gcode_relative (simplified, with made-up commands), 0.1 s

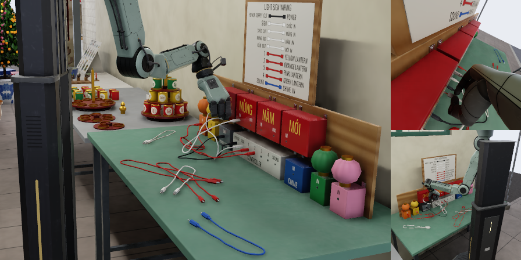R 441 326 127, 14 24 -96, 38 -91 -18, 0, tips 24 42 130, 25 66 130, 8 54 75, -14 52 67. Base. Camera 313 -1598 546, 1 97 -23, 100 -1 2

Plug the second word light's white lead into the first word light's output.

G91 G1 X0.0 Y0.0 Z0.0 A0.0 B0.0 C0.0 S0.2
M100 (thumb) -0.3 -2.2 1.0
M100 (index) 0.2 1.0 0.9
